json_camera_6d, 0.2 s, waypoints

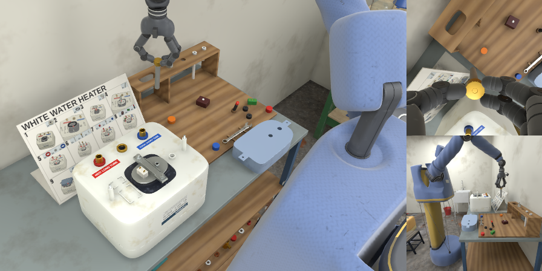R -159 -259 1362, -8 71 70, 99 13 -2, 21, tips 0 -23 158, 15 20 160, -15 20 160. Base. Camera 1113, 7 -71 -70
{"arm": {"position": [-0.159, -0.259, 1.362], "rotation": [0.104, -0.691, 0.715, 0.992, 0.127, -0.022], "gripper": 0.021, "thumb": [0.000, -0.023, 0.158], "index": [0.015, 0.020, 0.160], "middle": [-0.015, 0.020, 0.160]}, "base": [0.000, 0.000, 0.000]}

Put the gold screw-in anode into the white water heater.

{"arm": {"position": [-0.173, -0.229, 1.325], "rotation": [-0.147, -0.695, 0.704, 0.986, -0.050, 0.157], "gripper": 0.006, "thumb": [0.000, -0.014, 0.155], "index": [0.015, 0.010, 0.156], "middle": [-0.015, 0.011, 0.156]}, "base": [0.000, 0.000, 0.000]}
